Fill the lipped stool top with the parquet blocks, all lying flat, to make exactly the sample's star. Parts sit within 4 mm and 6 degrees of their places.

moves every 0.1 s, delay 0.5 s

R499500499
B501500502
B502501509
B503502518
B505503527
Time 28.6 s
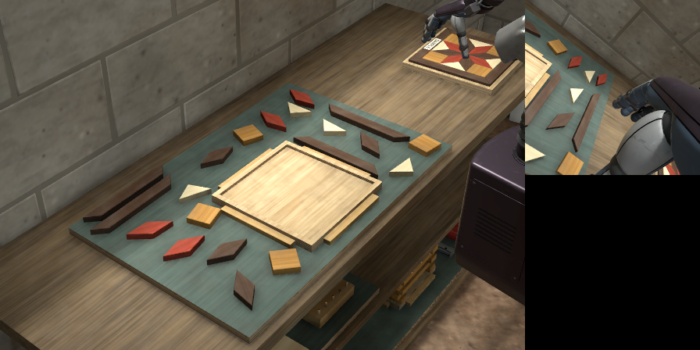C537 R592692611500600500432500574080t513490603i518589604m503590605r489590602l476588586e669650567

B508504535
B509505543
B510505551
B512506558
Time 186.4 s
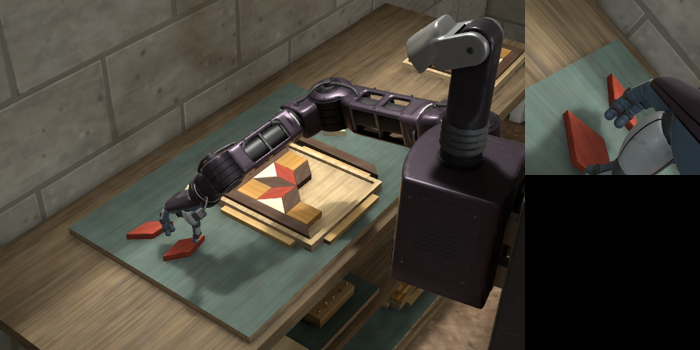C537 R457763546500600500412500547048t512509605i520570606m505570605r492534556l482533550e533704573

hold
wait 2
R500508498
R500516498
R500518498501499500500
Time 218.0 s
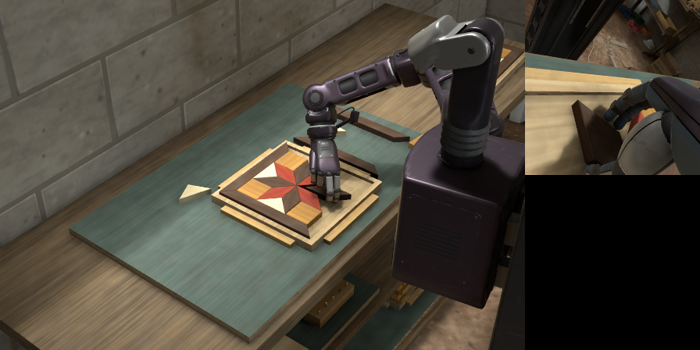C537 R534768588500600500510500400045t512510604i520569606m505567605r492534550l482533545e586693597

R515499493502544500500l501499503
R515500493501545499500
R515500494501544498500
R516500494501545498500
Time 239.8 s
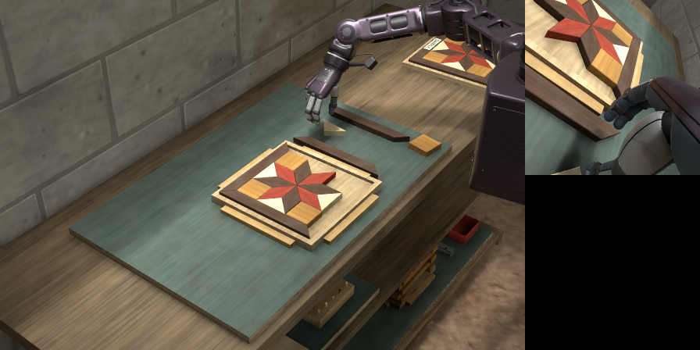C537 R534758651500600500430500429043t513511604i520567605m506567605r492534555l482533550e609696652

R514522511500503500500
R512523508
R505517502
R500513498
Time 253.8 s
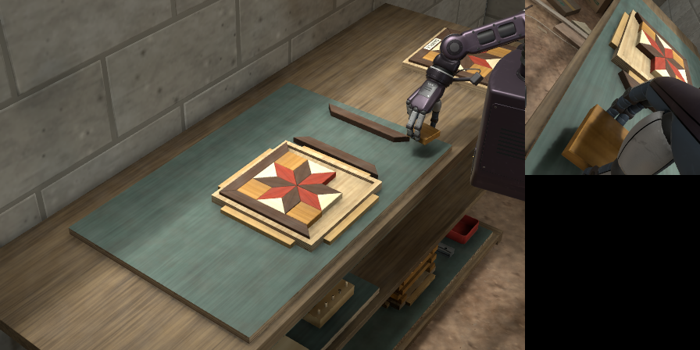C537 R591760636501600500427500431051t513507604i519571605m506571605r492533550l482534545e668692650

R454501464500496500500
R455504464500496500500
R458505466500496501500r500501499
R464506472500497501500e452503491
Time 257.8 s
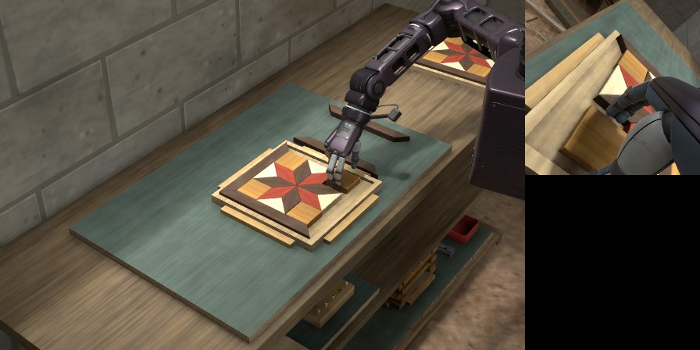C537 R544764602501600501439501421061t513502605i520575606m506576605r492535549l481534544e605694655

R493505492r500500501
R491501490
R492500491m499500500r500499501
R493500493
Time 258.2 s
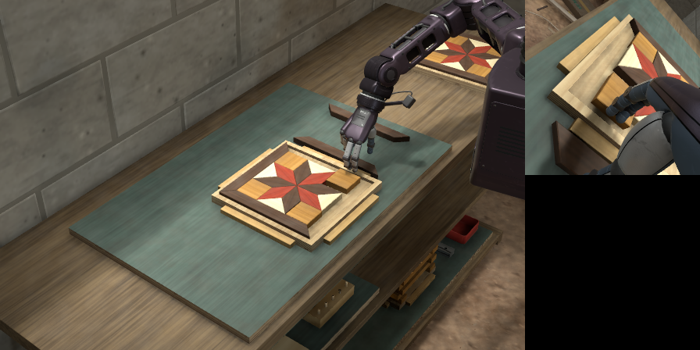C537 R554765614505600506438508422061t513502605i520575606m506576605r492535553l482533548e617691659

R495500495
R498500496
Rm500503500
R500500499m500504501
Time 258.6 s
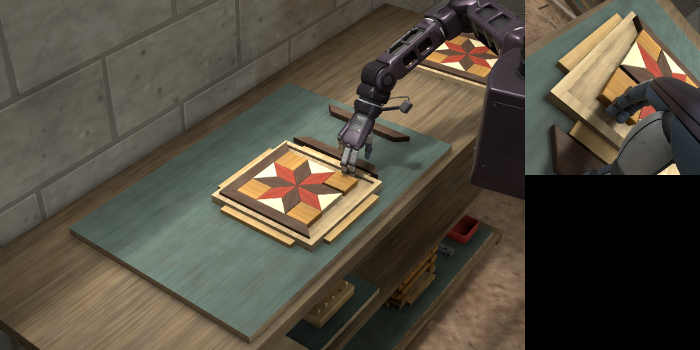C537 R552767612505600507439509422060t513503605i520575606m506576605r492535554l482533550e614693658

R502500502m500505501
R503497503m500506500
R503491502
R502489501m500501500
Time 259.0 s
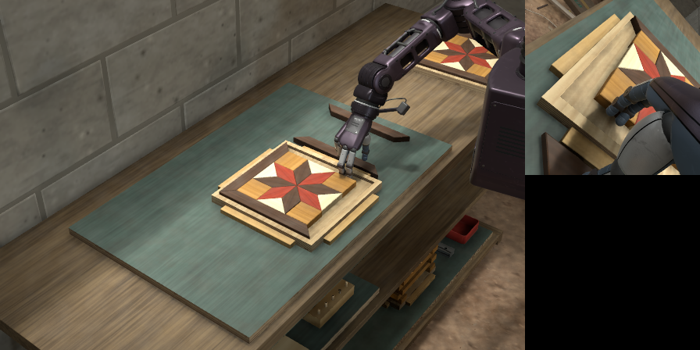C537 R550766610505600507439509422058t513503605i520575606m505573605r492534555l482533550e612693657

Rm500498500
hold
hold
hold
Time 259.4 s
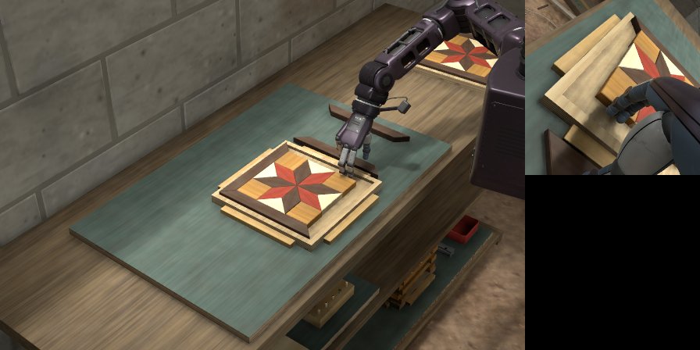C537 R551765611505600507439508422061t513503605i520575606m505578605r492534555l482533550e614692658

hold
hold
R501499499
hold
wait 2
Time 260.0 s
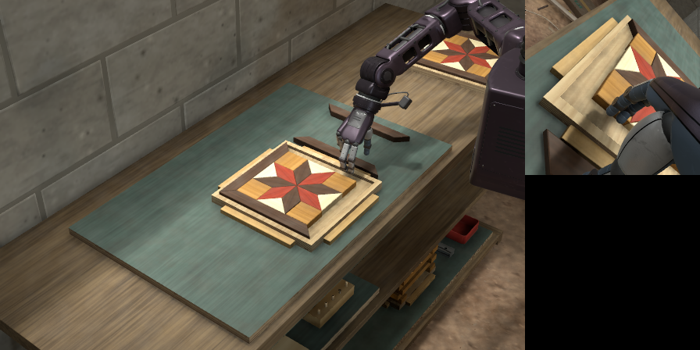C537 R552763612505600507439509422060t513503605i520575606m505576605r492534555l482533550e614692658

R496494506499501501500t500512500i500490500m500488500
R491488515498501502500
R486489525497501502500t500511500i500490500m500489500
R484494530497501502500t500503500
R484500529497501503500t500502500i500497500
R486505524498501503500t500503499i500497499m500497499e496506499
R490508516499501502500t500501500i500499500m500499500
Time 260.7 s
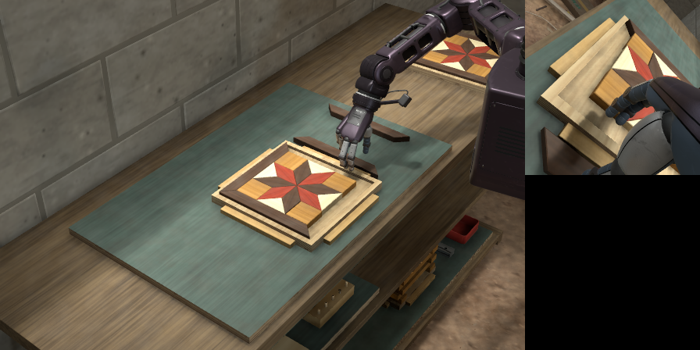C537 R550762614505600506438507422050t513508605i520570606m505570606r492534555l482533550e615691658

R494507510499501501500
R498504504m500501500
R499501501
hold
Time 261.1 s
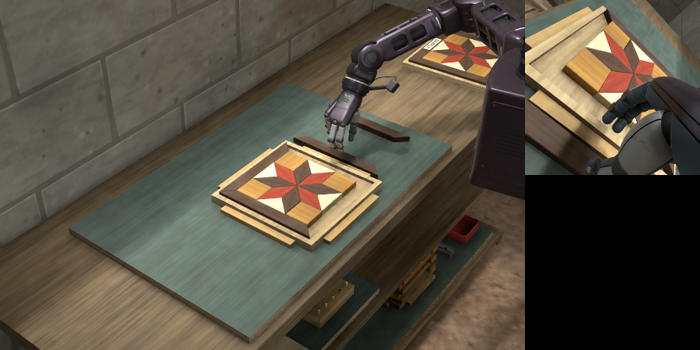C537 R543761626501600501437501423034t513516605i520563606m505563605r492534555l482533550e616694658

hold
R501508499500500501500
R501515499499500502500
R501516499
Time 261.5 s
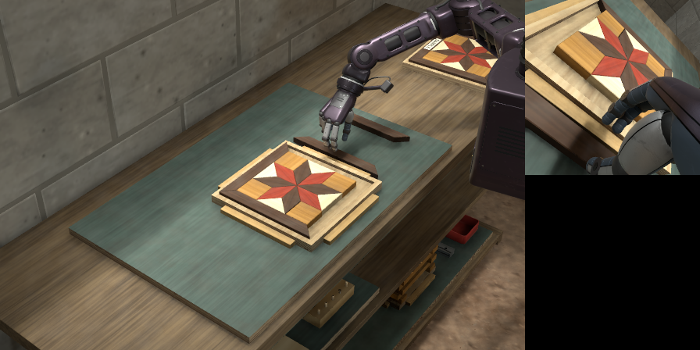C537 R541763629500600499436499423034t513516605i520563606m505562605r492534555l482533550e615695658

R500511499
R500506499
R501503499
R503501501
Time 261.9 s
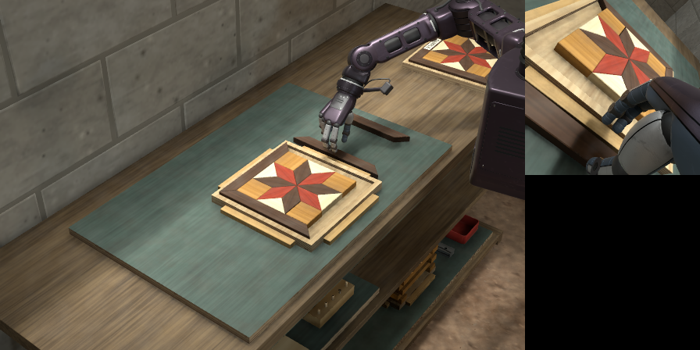C537 R542766629499600499436498423034t513516605i520563606m505563605r492534555l482533550e615697658

R504501503
R505501504i500499499
R504501504i500498499
R503501502i500497499
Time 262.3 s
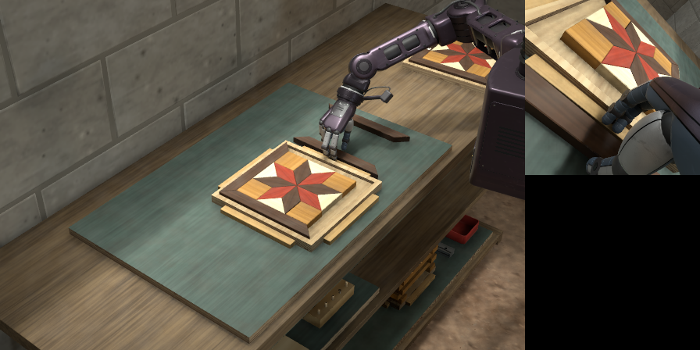C537 R542769629498600498436498423034t513516605i520563606m505563605r492534555l482533550e615699657

R501501500
R500502499
R500503499
hold
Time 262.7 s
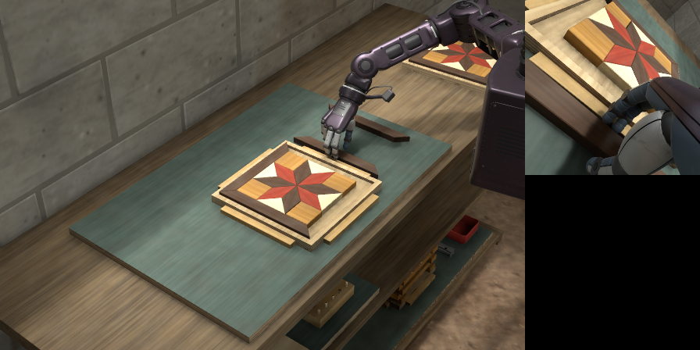C537 R543769631498600498436497423035t513516605i520563605m505563605r492534555l482533550e617699658

R500501499
R500500499i500501501
hold
Rt500506499i500495500m500495500
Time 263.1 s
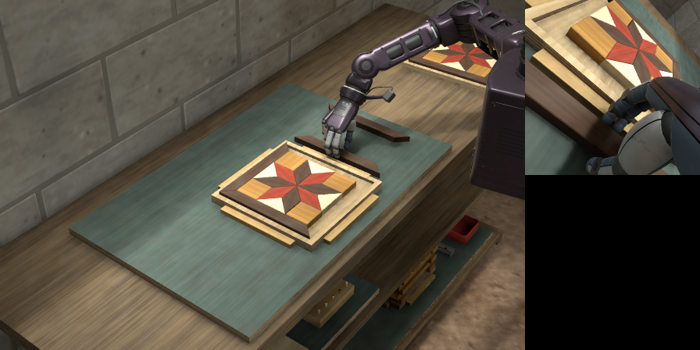C537 R543770631498600498436498423034t513516605i520562605m505563605r492534555l482533550e617700658

Rt500503499i500498499m500499500
Rt500507499i499496499m500497499r500500499
Rt500510498i499495499m500496499r500500498l501501498
Rt501513497i499494499m500494498r500500497
Rt501511498m500495499
R500499499i500494499m500495499r500500498l500500498
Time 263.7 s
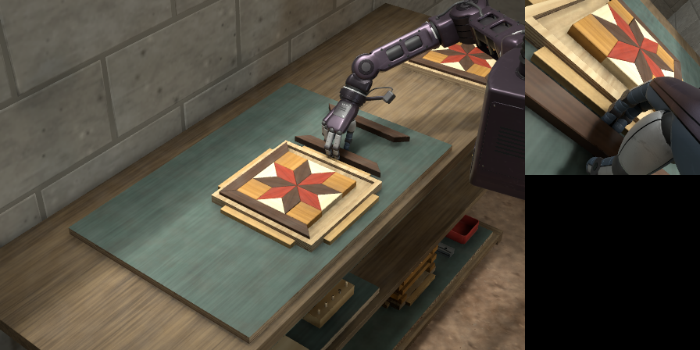C537 R543771631498600498436498423033t513517605i520562606m505562605r492534555l482533550e617700658

R500495499r500500498
R500489499t501511498i499493499m500494499r500500498l500500498
R501480499500500499500t501512497r500500498l500500498
R500474497501499498500
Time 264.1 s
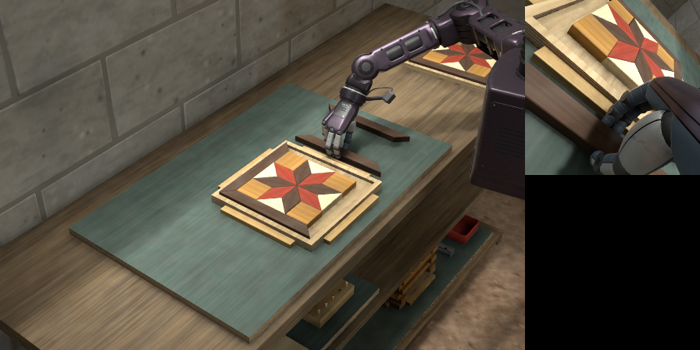C537 R543771631498600498436498423024t513522604i520558605m505559604r492534553l482533548e617700658

R499478491502493499500m499494498r500500498l500501498e497486501
R499486482501486500500
R498491473500479500500
R497492467500473500500r500501499l500501499
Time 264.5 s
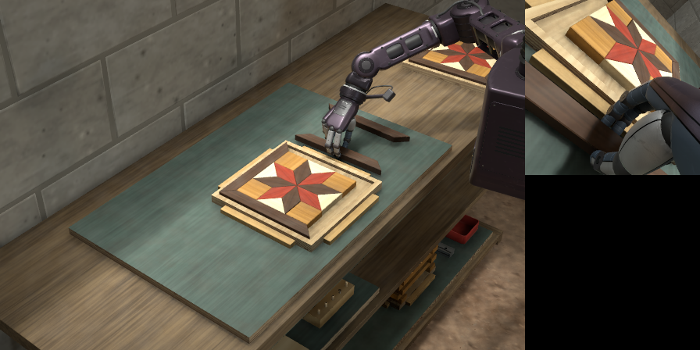C537 R543769632498600499436498423023t513522604i520558605m506559605r492534551l482533546e617699658

R497494464500471499500
R497496463500470499500
R497497464500470500500e469502488
R498498464500470500500r500501499e468501486
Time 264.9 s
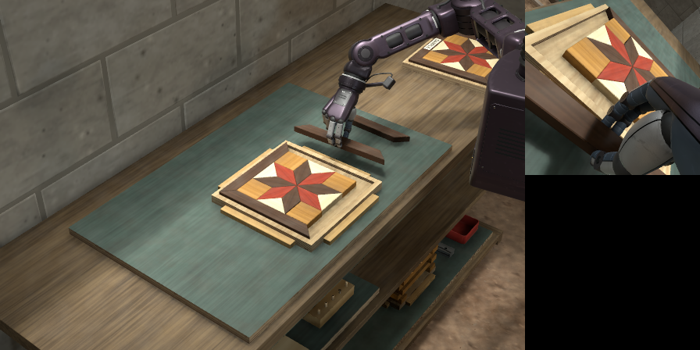C537 R543761628500600500444500417023t513522604i519558605m505558605r492534549l482534544e616695658

R498498463500471500500e465500483
R498500463500471500500e466503481
R497500464500471500500e465501478
R497502464500470500500e463494474
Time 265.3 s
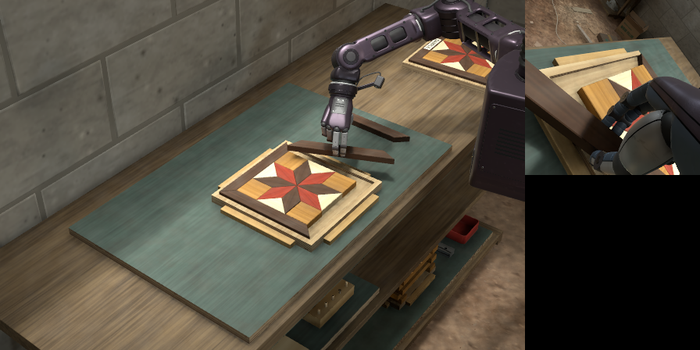C537 R542758614500600500480500402023t513522604i519558605m505558605r492535548l482535543e604696655

R497503464500471500500e462486470
R498503464500472500500e462483466
R498504469500475500500e468485467
R499504475500480500500e475492471
